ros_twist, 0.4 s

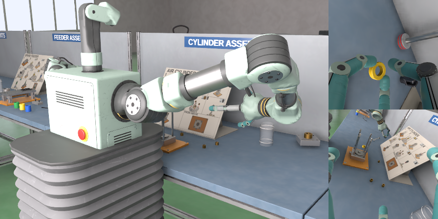R 390 -281 214, 27 95 -17, 96 -28 -4, 142, tips 0 -82 147, 71 41 147, -71 41 147. L 652 497 59, 76 10 -64, 64 6 77, 26, tips 0 17 145, 20 -9 146, -22 -9 146. Base. Camera -643 -917 504, 71 66 -24, 67 -74 -2

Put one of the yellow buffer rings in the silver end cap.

right_twist: {linear: {x: -0.001, y: -0.001, z: 0.000}, angular: {x: 0.00, y: 0.00, z: 0.00}}
right_gripper: {position: 0.142}
right_thumb: {thumb_x: 0.000, thumb_y: 0.000, thumb_z: 0.000}
right_index: {index_x: 0.000, index_y: 0.000, index_z: 0.000}
right_middle: {middle_x: 0.000, middle_y: 0.000, middle_z: 0.000}
left_twist: {linear: {x: -0.131, y: -0.224, z: 0.137}, angular: {x: 0.12, y: 0.39, z: -0.75}}
left_gripper: {position: 0.011}
left_thumb: {thumb_x: 0.000, thumb_y: 0.000, thumb_z: 0.000}
left_index: {index_x: 0.000, index_y: 0.000, index_z: 0.000}
left_middle: {middle_x: 0.000, middle_y: 0.000, middle_z: 0.000}
cmd_vel: {linear: {x: 0.000, y: 0.000}, angular: {z: 0.000}}
